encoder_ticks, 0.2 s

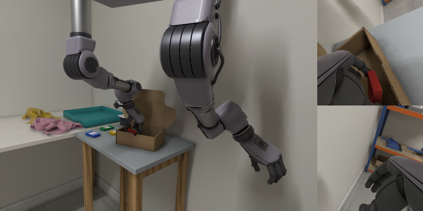R joints -31 3 87 -48 -58 140, 206 -406 87, 34 -9 -94, -23 -97 1, 31, tips 15 24 124, 23 70 125, 5 70 125, -13 70 121, -33 71 109. L joints -12 -5 89 15 -67 -82, 311 200 57, 3 28 -96, -29 92 26, 26, tips 14 -16 124, 23 -72 125, 5 -44 65, -12 -41 57, -27 -39 53. Torso joints 791. Base. Camera -456 -372 391, 86 48 -19, 49 -87 4
1690,2084,3035,1506,1391,3637,31,15,24,124,23,70,125,5,70,125,-13,70,121,-33,71,109,1914,1986,3062,2223,1289,1116,26,14,-16,124,23,-72,125,5,-44,65,-12,-41,57,-27,-39,53,791,0,0,2048

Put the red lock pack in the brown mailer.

1690,2084,3035,1506,1391,3637,31,15,24,124,23,70,125,5,70,125,-13,70,121,-33,70,109,1894,1995,3078,2295,1355,1026,12,17,-29,122,22,-59,122,5,-44,64,-11,-41,57,-27,-39,53,791,0,0,2048
